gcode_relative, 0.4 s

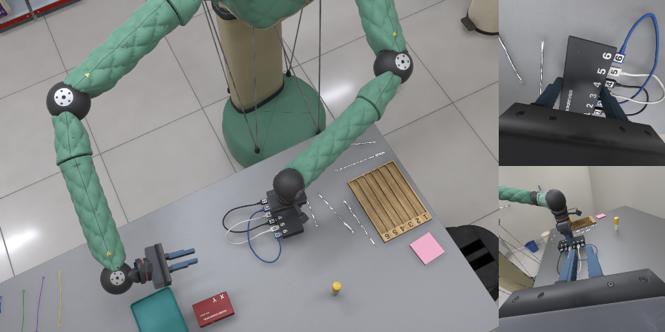R 668 -743 211, 26 94 -22, 96 -28 -3, 18. L 670 -421 56, -1 -5 -100, -30 -95 5, 70. Camera 1144 -766 1692, -37 19 -91, 57 82 -6

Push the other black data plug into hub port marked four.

T1 G91 G1 X-0.7 Y-1.3 Z1.3
T2 G91 G1 X-4.7 Y2.7 Z-16.6 A1.7 B-0.7 C-0.3 S59.6
